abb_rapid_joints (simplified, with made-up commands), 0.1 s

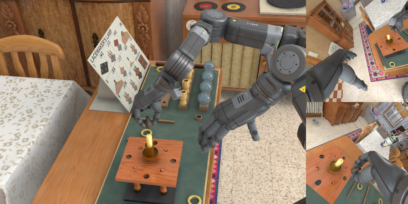R joints 100 22 -92 88 65 -77 68, 567 -48 242, 0 -1 -100, 100 0 0, 18, tips 15 29 124, 24 62 125, 6 62 125, -10 43 56, -22 42 51. L joints 116 59 -67 117 90 -104 57, 380 246 432, 0 0 -100, -100 0 0, 96, tips 15 12 123, 21 -106 124, 4 -106 125, -13 -107 122, -28 -104 102. Torso joints 363. Base. Camera 545 818 994, 0 -79 -61, -100 4 -6
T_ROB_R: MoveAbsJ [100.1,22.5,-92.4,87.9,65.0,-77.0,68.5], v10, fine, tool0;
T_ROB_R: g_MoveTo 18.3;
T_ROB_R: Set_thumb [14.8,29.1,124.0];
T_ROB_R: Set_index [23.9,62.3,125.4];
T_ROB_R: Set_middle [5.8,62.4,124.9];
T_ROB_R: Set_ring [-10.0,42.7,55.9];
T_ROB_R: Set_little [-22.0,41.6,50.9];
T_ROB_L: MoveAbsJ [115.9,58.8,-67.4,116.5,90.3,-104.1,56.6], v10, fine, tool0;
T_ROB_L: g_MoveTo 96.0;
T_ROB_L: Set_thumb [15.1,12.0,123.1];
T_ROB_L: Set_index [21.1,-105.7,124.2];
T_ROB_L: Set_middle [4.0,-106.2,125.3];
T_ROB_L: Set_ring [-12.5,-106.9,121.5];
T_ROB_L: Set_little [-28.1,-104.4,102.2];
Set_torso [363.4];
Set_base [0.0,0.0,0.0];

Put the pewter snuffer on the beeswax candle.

T_ROB_R: MoveAbsJ [102.2,14.9,-91.1,81.9,66.9,-79.6,68.9], v400, fine, tool0;
T_ROB_R: g_MoveTo 3.6;
T_ROB_R: Set_thumb [16.0,39.9,121.1];
T_ROB_R: Set_index [22.7,55.9,123.5];
T_ROB_R: Set_middle [5.7,58.5,123.5];
T_ROB_R: Set_ring [-9.9,42.3,56.0];
T_ROB_R: Set_little [-21.6,41.4,50.9];
T_ROB_L: MoveAbsJ [115.8,58.9,-67.4,116.6,90.3,-104.0,56.7], v10, fine, tool0;
Set_base [0.0,-0.1,0.0];
